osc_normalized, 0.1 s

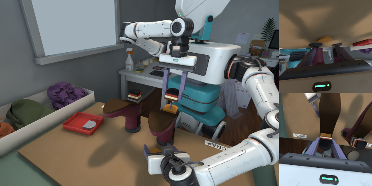R 334 68 258, -1 0 -100, 35 -94 0, 54. L 444 106 67, -49 -73 -48, 83 -56 0, 88. Base. Camera 790 378 522, -60 -68 -43, -76 65 3

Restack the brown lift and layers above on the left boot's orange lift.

[-0.002, 0.001, -0.003, 0.000, 0.000, 0.000, 0.40, 0.000, 0.000, 0.000, 0.000, 0.000, 0.000, -0.37, 0.000, 0.000, 0.000]
